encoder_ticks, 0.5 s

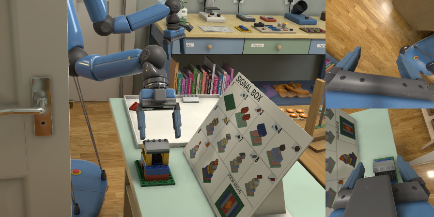R joints 32 13 99 -28 -80 41, 475 -589 134, 16 -65 -75, -97 -24 0, 86. L joints 17 13 99 2 -104 120, 521 342 81, 14 0 -99, -68 -73 -10, 94. Torso joints 657. Base. Camera 470 -1627 673, 0 91 -41, 100 3 7
2417,2196,3175,1731,1133,2512,86,2242,2200,3171,2075,863,3415,94,657,0,0,2048

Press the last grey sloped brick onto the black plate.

2241,2170,3245,1651,1012,2626,82,2242,2200,3171,2075,863,3415,94,657,0,0,2048
